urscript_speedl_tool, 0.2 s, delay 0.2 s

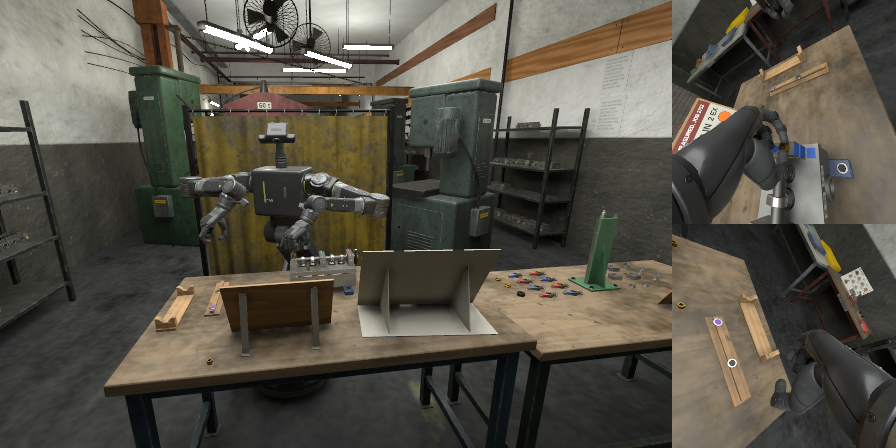R -480 388 1190, -8 99 8, -67 0 -74, 18, tips 17 24 107, 17 70 108, 6 43 74, -10 40 66, -22 39 60. L -177 446 1222, -1 100 0, 84 0 55, 1, tips 13 -34 106, 23 -56 108, 7 -45 69, -10 -42 62, -21 -40 55. Base. Camera 590, 0 26 97, 100 1 0

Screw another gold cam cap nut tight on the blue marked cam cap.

speedl(in_tool([0.000, 0.000, 0.000, 0.00, 0.00, 0.00]), a=5) # right
rq_move(208) # right
set_thumb([0.000, 0.000, 0.000]) # right
set_index([0.000, 0.000, 0.000]) # right
set_middle([0.000, 0.000, 0.000]) # right
set_ring([0.000, 0.000, 0.000]) # right
set_little([0.000, 0.000, 0.000]) # right
speedl(in_tool([0.000, 0.000, 0.000, 0.00, 0.00, 0.00]), a=5) # left
rq_move(255) # left
set_thumb([-0.026, 0.048, 0.021]) # left
set_index([0.025, -0.041, 0.020]) # left
set_middle([0.000, 0.000, 0.000]) # left
set_ring([0.000, 0.000, 0.000]) # left
set_little([0.000, 0.000, 0.000]) # left
set_base([0.000, 0.000, 0.00])
